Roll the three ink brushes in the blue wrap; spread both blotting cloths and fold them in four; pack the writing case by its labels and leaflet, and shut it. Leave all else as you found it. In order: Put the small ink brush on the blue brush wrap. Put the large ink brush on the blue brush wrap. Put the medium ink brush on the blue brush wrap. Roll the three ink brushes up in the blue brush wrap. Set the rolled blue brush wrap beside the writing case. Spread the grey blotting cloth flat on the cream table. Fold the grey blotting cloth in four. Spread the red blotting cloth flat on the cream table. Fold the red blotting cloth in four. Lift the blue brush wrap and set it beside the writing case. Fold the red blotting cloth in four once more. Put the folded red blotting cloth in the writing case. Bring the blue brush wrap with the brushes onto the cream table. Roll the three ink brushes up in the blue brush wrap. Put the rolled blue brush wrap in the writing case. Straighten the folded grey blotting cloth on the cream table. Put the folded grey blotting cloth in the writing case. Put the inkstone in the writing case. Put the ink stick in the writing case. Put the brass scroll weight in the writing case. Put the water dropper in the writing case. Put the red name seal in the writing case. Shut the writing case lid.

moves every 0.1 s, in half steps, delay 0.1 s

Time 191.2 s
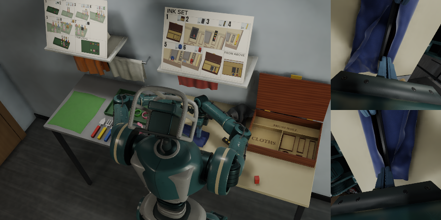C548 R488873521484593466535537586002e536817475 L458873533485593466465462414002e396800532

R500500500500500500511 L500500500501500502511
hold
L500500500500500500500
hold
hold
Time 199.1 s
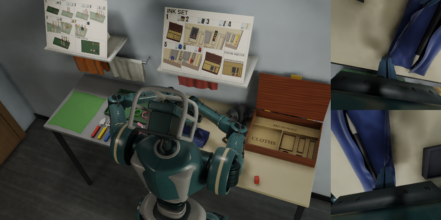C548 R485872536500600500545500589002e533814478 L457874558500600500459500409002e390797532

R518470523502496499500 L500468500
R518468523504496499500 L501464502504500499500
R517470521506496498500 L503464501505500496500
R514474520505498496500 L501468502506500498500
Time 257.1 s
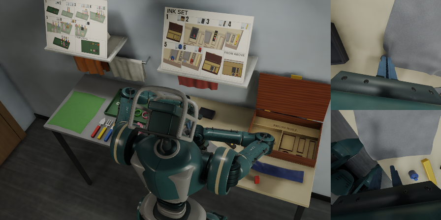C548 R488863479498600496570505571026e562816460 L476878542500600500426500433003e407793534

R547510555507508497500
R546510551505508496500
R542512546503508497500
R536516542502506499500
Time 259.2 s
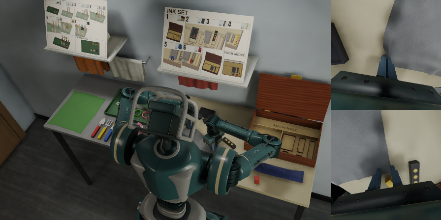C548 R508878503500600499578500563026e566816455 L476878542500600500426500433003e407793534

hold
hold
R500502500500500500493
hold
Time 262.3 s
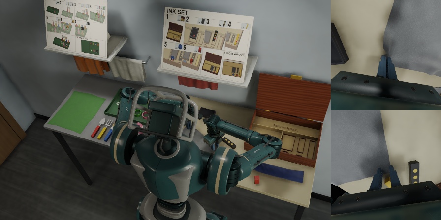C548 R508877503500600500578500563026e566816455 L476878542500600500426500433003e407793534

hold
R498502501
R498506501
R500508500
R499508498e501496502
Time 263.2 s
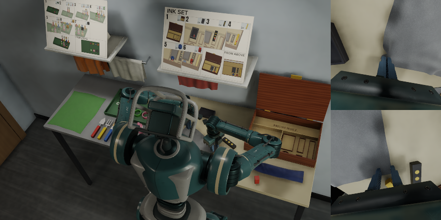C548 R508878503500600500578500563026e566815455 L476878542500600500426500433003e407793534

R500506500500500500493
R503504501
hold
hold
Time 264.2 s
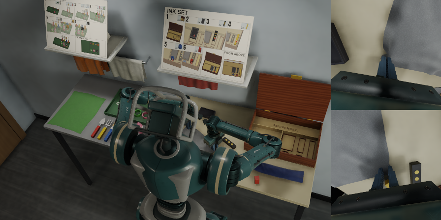C548 R508878503500600500578500563014e566815455 L476878542500600500426500433003e407793534

R503506501499500498493
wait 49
R504506500
hold
R504506500500502500500
hold
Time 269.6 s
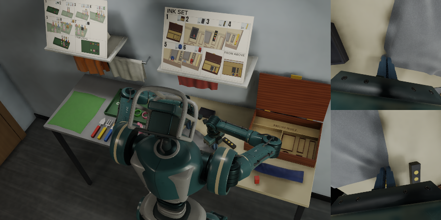C548 R508878503500600500578500563005e566815455 L476878542500600500426500433003e407793534

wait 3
R503502501
R503500501 L498500501500498500500
R500498500
R500496500
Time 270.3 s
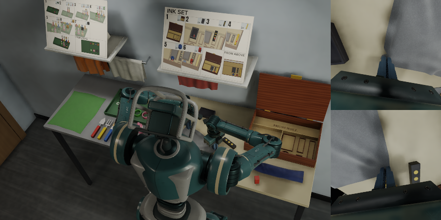C548 R509878503500600500578500562004e566815455 L475878542500600500426500432003e407793534

R500494506500496500495 L499498503500498500500
R503494512500494500500 L498498505500494500500
R505494517500492500500 L495496508500492500500
R505496519500490500500 L495498510500492500500
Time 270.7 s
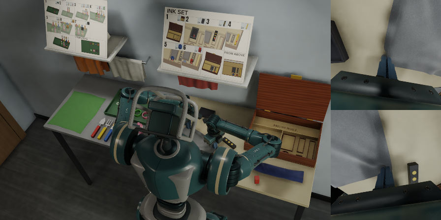C548 R509877505500600500577500564002e566814456 L475878543500600500428500430003e406792534

R505496519500490500500 L495498510500494500500
R504498516500492500500 L497498508500494500500
R502498510
hold
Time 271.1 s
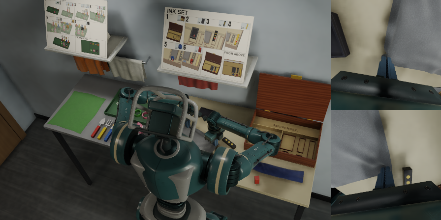C548 R510877508500600500572500569002e565813458 L474877545500600500431500427003e406792534

hold
hold
R501500508500496500500 L495500504500498500500
R503500518500494500500 L493500509500494500500
R502500527500492500500 L490500513500490500500
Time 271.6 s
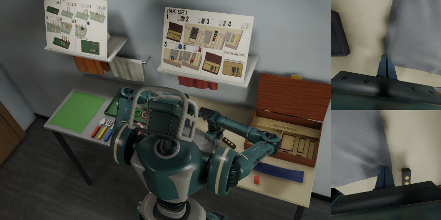C548 R510876510500600500571500570002e565813459 L474877545500600500432500426003e405792534

R502500532500490500500 L491500514500490500500
R502498533500488500500 L489500515500488500500
R503498535500486500500 L487500516500488500500
R504498537500486500500 L488500518500488500500
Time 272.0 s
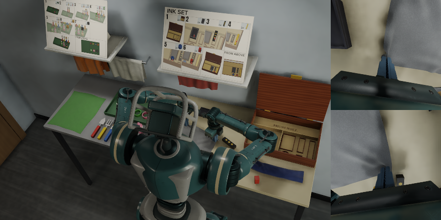C548 R511876517500600499565500576002e562812462 L471877549500600500439500421003e403792534

R505500539500486500500 L488500518500488500500
R504500537502488499500 L489500517500488500500
R502500533502488499500 L491500516500490500500
R503500531500488500500 L493500516500490500500
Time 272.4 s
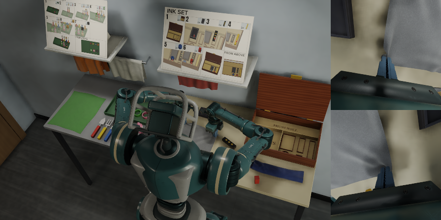C548 R511876524500600500558500581002e558811466 L469877552500600500445500416003e402793534

R505500530500488500500 L495500515500492500500
R503500531500490500500 L496500517500492500500
R503500529500490500500 L496500517500492500500
R503502529501490502500 L498502516500492500500
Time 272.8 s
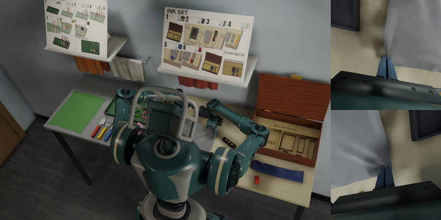C548 R512876530500600499552500586002e554810470 L468877555500600500450500413003e402793534

R504504526503490501500 L500502515500492500500
R506504526502490499500 L501502514500494500500
R508502525500492500500 L501502514500494500500e511496502
R508502525500494500500 L502502516
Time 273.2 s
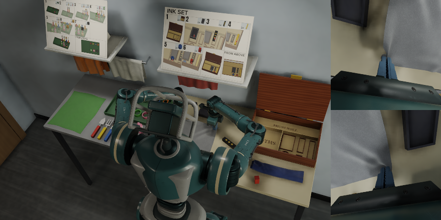C548 R513877536500600500545500589002e550810472 L468877558500600500455500411003e403793534

R508502525 L504500520500496500500
R509504524502496499500 L505502519500496500500
R509504522500496500500 L507502519500496500500
R507502519 L507502517
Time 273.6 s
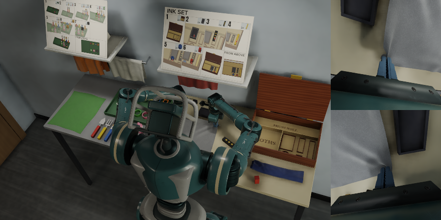C548 R515877541500600500542500591002e547809474 L469878562500600499458499409003e406794534

R504500516500498500500 L505500513500498500500
hold
R501502504 L501500502
hold
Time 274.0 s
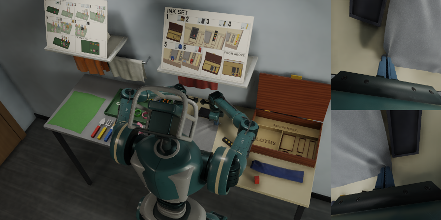C548 R516877544500600500541500591002e545809475 L470878564500600499459499409003e407794534

hold
R499490496504500499500 L499490498506500498500
R498478494507500495500 L498478494509500496500
R499468492510500494500e532482489 L497468493511500496500
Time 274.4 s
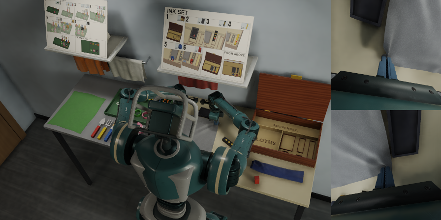C548 R516875543501600502541497591002e547808475 L469876564501600503459503409003e405792534

R498464490513500495500 L496466491511500496500
R496464489513500495500 L496466489512500493500
R495466487513500495500 L495464487512500493500
R493470483512500493500 L494468485513498495500e469474497
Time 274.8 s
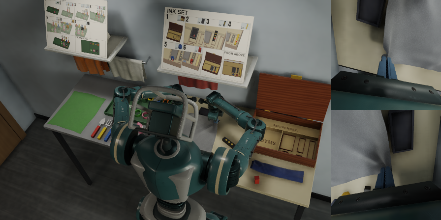C548 R515867540506599513541486590002e554805472 L468867561506599512459514410003e398788534

R495472481510500494500 L493472483511498496500e478476498
R493472477511500496500 L491474478511500496500
R491474476511500496500 L490474474510500494500
R489478472510500494500 L488478470510500494500
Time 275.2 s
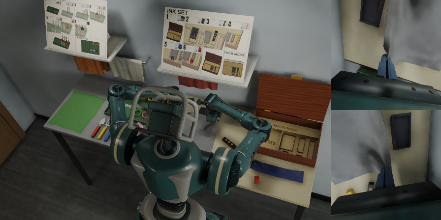C548 R513862536509597520540478589002e559803469 L467863557509598520460522411003e392784533

R488482470510500494500 L488482470511500496500
R489484468511500496500 L488484468511500496500
R489486466511500496500 L488486468511500496500
R489488466512500493500 L487488466511500496500
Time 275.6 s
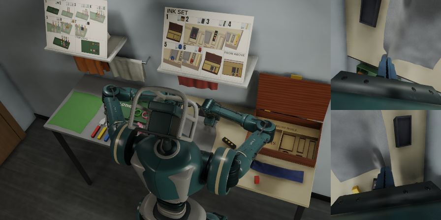C548 R510858529513595529539468586002e562802466 L464859550513595529461532413003e386782532

R486490465512500493500 L486490465511500496500
R486492465511500496500 L485492463513500495500
R488496464511500496500 L485496463513500495500
R486500465510500494500e505498496 L486500465511500496500
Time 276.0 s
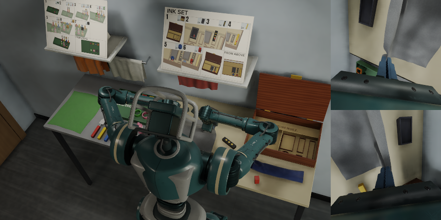C548 R508857522516592537538460583002e564803464 L461857543517592536462540416003e381783530

R485504463510500494500 L486502465510500494500
R486506465510500494500 L486506465511500496500
R488508464511500496500 L484510463511500496500
R488510464511500496500 L487510466511500496500
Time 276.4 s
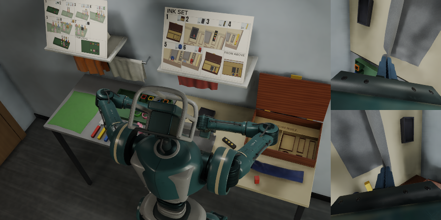C548 R505858515520588544536452580002e565804464 L459858536520588544464548420003e378786529

R487510466512500493500 L487512466511500496500e497512499
R488512468512500493500 L488514468513500495500
R488516470512500493500 L490516469512500493500
R489520472513500495500 L489520472513500495500
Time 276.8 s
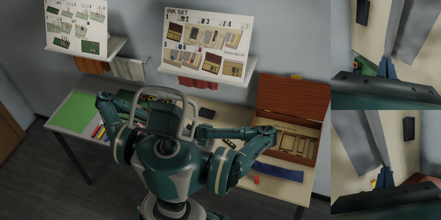C548 R503860508523582552534443575002e563807463 L456861529523583551466556425003e378790528

R489522472513500495500 L489522472513500495500
R492524475511500496500 L491524476513500495500
R492526480509500494500 L492524480509500494500
R493530483507500495500 L493528483507500497500
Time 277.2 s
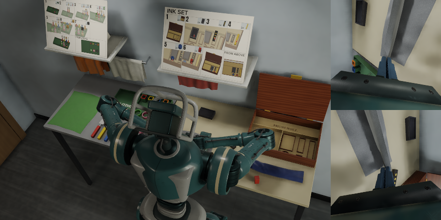C548 R501865503526577558532436570002e561812463 L454865524527577558468564430003e379796528

R495532487 L495532487
R497534488504500499500 L496536489504500499500
R496534491 L496536489
R496532491502500499500 L496530491
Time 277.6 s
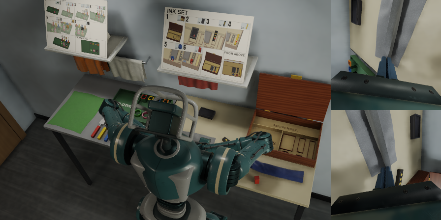C548 R500872500527575560531434568002e559817462 L453873521527575560469566432003e380802527

R498522494e494508500 L498522494502500499500
R499512496e497502503
R500504500
L500500500
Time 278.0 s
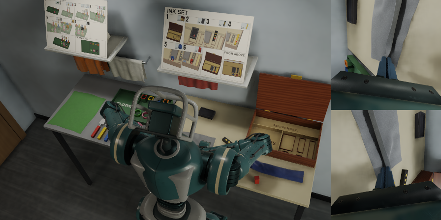C548 R499875500527575561531433568002e558818462 L453875520528574561469567432003e381805526

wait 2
R499502498 L501502502
R499504496 L501504504e508496503
R498506494 L501504504
R499506496500500500510 L501502504500500500504
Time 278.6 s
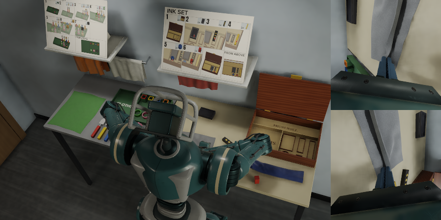C548 R499876499527575561531433568002e558819462 L453876521528574561469567432003e381804527

R499504498500500500505
R499502498500500500507 L500502500500500500507
L500500500
R499502498500500500510 L499502498498500501507
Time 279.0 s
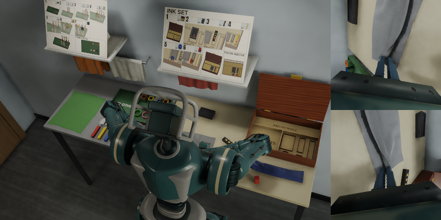C548 R499876499528574561531433567009e558819462 L453876521528574561470567433009e381804527

R499502498
R499502496496500501504 L497502497496500501504
R497498493493500503500 L495498493494500502500
R496494489491500504503 L495494487491500504500
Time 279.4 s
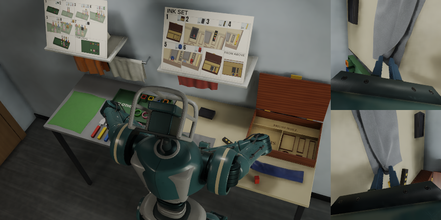C548 R499875498527575560531434568018e558819462 L453875521527575560469566432018e381803527

R495488487487500505500 L494486485487500505500
R496482489484500508500 L496480489483500507504
R498476494480500510500 L496476495480500510500
R503472501476500509505 L499474503477500511500
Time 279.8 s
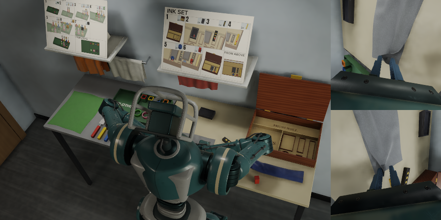C548 R498872496523583551534443575020e560817461 L452871519523583551466556425023e379799528

R507470508474500510500 L499472509475500512500
R510468509473500513500 L500470511473500513503
R510472509477500511500 L500474511476500509500
R507478506482500509500 L501480508481500507500
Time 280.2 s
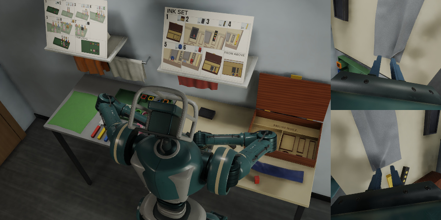C548 R500865498516592535538461584025e564811461 L452865521516592535462539416026e377790528

R501488504 L500490504489500504500
R501496502496500501500
hold
hold
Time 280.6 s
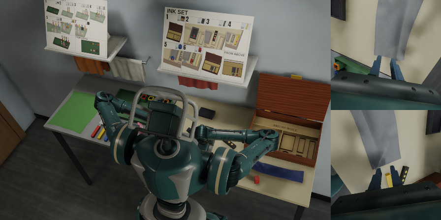C548 R500864498514594531539466586025e565810461 L452864521514594531461534414026e377788528

R512496497501506504500e513492490 L507500497497492499500e514496508
R523492493500512506503 L517498495495486498500
R533490491500516511500 L526498494493480498500
R537490490498518511500 L528500494492478497503
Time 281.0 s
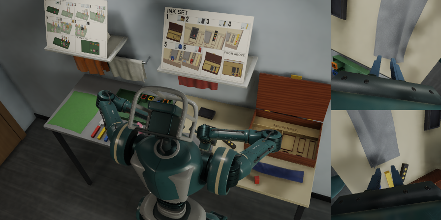C548 R504862497512595530546468583028e569808457 L455864520513595529469532410026e381788530

R542488488497522514500 L531498492492476497500
R544486487497524514500 L534498493492472497500
R548484486497524514500 L538498492490470495500
R549484487497524514500 L538498492490470495500
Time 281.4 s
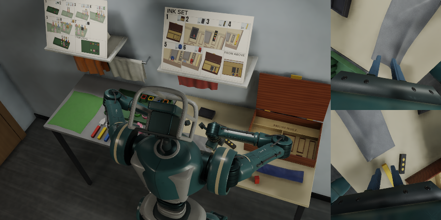C548 R513860494507596526562475574028e577807446 L462863519510596525489526404029e389790532

R549484487497526514500 L537496490490468497500
R549486487497526514500 L539498489490468497500
R548488486494526513500 L539498489490468497500
R544490487494526513503 L537498490492468497500
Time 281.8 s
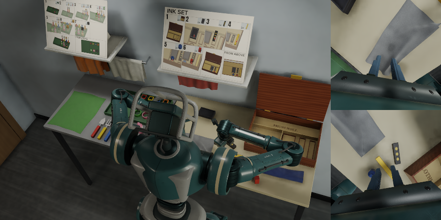C548 R525856491502597522579485560028e583804434 L471863516506598520514519403029e398793534

R541492488494526513500 L537498490493468498500
R537494490496524512500 L536500488493470498500
R533496491495522510500 L535502486493470498500e541506501
R532496494495522510500 L534504487493470498500
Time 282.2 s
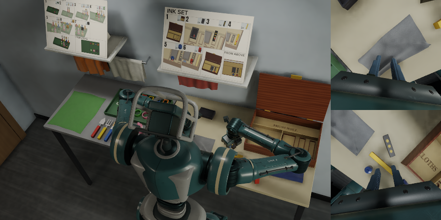C548 R531855489497598520588493547031e586801425 L477863514504599516534514407029e407795534

R531496492494524511500 L536506488493468498500
R531498492494524511500 L537510485493466498500
R531498492494524511500 L539514485494464500500
R529498493492524512500 L539516485494464500500
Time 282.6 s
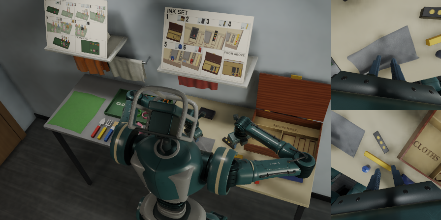C548 R538855488492598516595502532031e588799419 L485865511500599512555510417029e416799533

R529498493492524512500 L539516485494464500500
R528500494494524511500 L539516485496466500500
R528498494493524509500 L539518485496466500500
R526498494493522509500 L537518485496468500500
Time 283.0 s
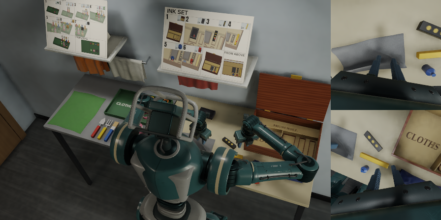C548 R544854486487598513598511514031e589798414 L493868508498600508575507434029e425804530

R524498495493520509500 L534518487496470501500
R519500495493518509500 L530516488496472501500
R517500495494516507500 L528514489496474501500
R516500496493514505500 L524514491498478501500
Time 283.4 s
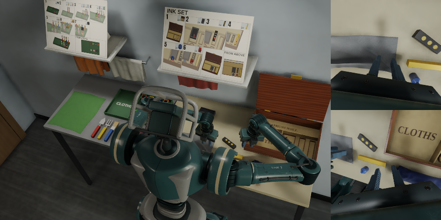C548 R548854485482598510598518500031e589797411 L500872505495600504587506450029e432807527

R512498497495512504500 L519510493498484501500
R510498498497508503500 L513508495498488501500
L507504497
R502502499500502500500 L503502497500498500500
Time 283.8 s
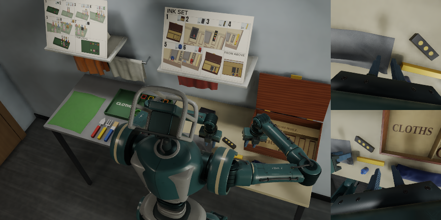C548 R550854485481598509598520494031e589796410 L503874504494600503591507459029e435809525

L500500500
hold
hold
L500506500
L503512501
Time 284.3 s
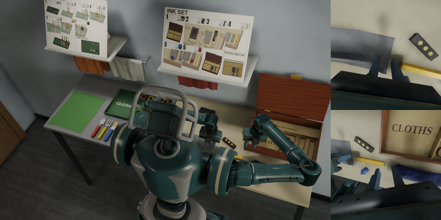C548 R550854485481598509598520493031e589797410 L503874504494600503591507459029e435809525

L503518501e503504497
L503520501e503504497
L502518499e503504497
L501514497
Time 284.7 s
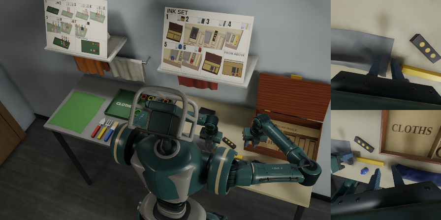C548 R550854485481598509598520493031e589796410 L503877504494600503591507459029e436810524

L502508499
hold
hold
hold
L498504501500500500494
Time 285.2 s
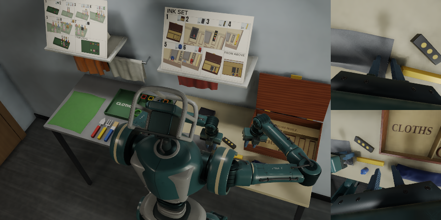C548 R550854485481598509598520493031e589796410 L503878504494600503591507459029e436811524

L496502501500500500489
L494502502
L494504502500498500492
L493504503
